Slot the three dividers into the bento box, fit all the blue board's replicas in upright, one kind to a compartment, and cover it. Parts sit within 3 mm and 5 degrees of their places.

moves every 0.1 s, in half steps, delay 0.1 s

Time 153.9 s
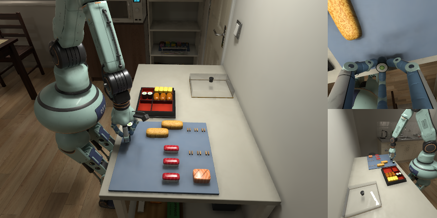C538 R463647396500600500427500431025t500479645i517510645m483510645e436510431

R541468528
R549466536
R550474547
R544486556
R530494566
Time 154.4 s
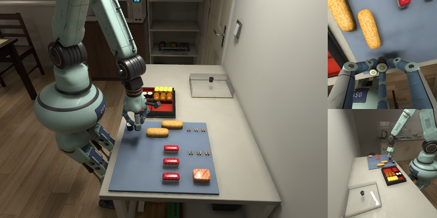C538 R474639406500600499427500431025t500479645i517510645m483510645e435507439

R515498577
R507500587
R505500594
R506500600
R508500597
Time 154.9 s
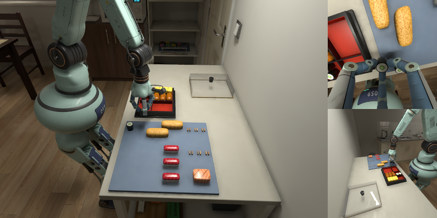C538 R478639429500600499427499431025t500479645i517510645m483510645e435504450

R508500599
R506500600
R506500592
R505500581
R504500569
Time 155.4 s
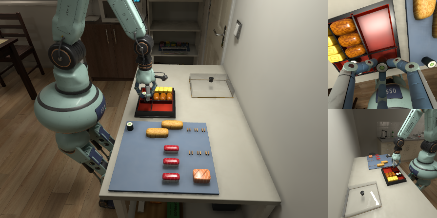C538 R480639455500600499427500431025t500479645i517510645m483510645e434503459

R504502555
R504506538
R503508526
R501506512
hold
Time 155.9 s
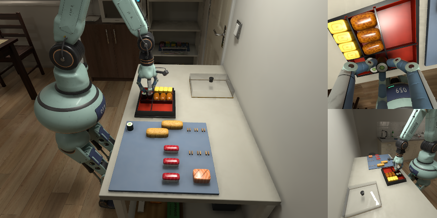C538 R481640467500600500427500431025t500479645i517510645m483510645e435503464

hold
hold
hold
R499504502
R499508502
R501512502
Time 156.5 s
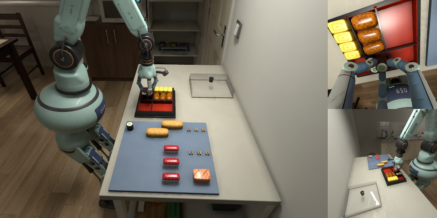C538 R481640467500600500427500431025t500479645i517510645m483510645e436503464

R500516500
R500516500
R500514500
R500512500
R502512499
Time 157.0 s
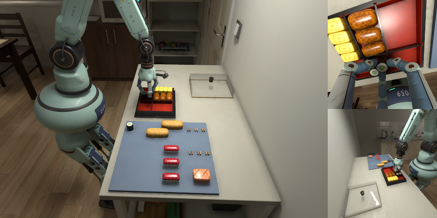C538 R481644467500600500427500431025t500479645i517510645m483510645e439505464

R504510499
R504508499
hold
R500504500
hold
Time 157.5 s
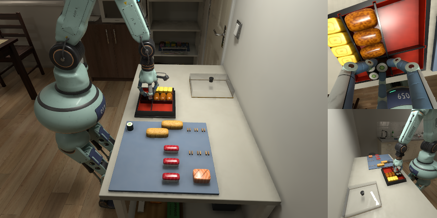C538 R482647467500600500427500431025t500479645i517510645m483510645e442507464

hold
hold
Rt500504499i495498498m505497498
Rt500499500i499500500m501500500
Rt500498500i502501500m498501500
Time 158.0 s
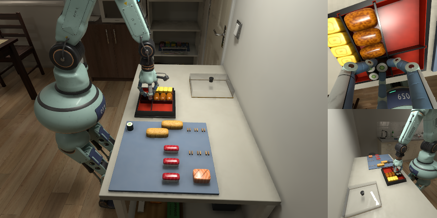C538 R482647467500600500427500431025t500479645i517510645m483510645e442507464

hold
hold
hold
Rm499501500
Rt500499501i502501501m498501501
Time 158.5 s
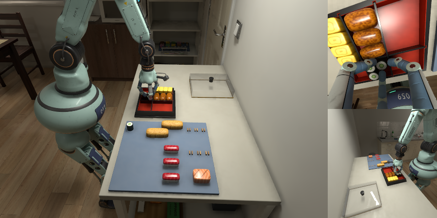C538 R482647467500600500427500431029t500477646i519511645m481511645e442507464

Rt500498501m497502501
Ri503502501
hold
R500492500t500499500
R500480500
R496474495
R493478483
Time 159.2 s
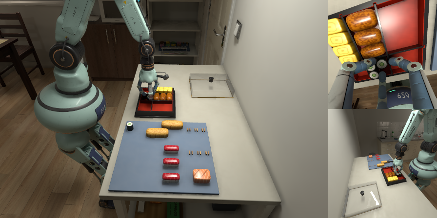C538 R482645467500600500427500431035t500475646i522513646m478513646e440506464

R489486468
R484494455
R477500440
R474500426
R471500417
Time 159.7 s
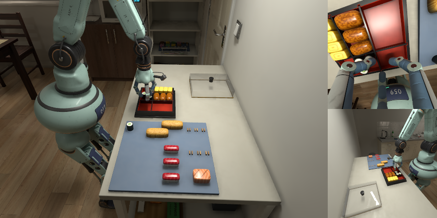C538 R479642459500600500427500431035t500474646i522513646m478513646e435503460

R467500409
R465500408
R467500409
R469500415
R474500428
